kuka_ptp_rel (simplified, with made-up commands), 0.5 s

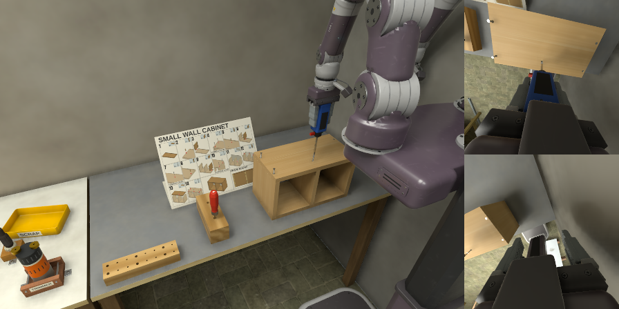R joints 15 7 50 94 0 29 -3, 381 -275 1178, -1 0 -100, -20 -98 0, 80. L joints -17 13 37 106 2 25 15, 360 94 1180, -3 -1 -100, 0 -100 1, 46. Torso joints 987. Base. Camera -353 691 1659, 77 -29 -57, -37 -93 -2

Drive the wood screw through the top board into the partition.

R: PTP_REL {A1 -0.11, A2 0.25, A3 -0.14, A4 -0.28, A5 -0.06, A6 0.24, A7 0.16}
L: PTP_REL {A1 0.06, A2 1.78, A3 0.85, A4 -0.96, A5 0.21, A6 -1.61, A7 -0.28}
L: GRIP(36.5)
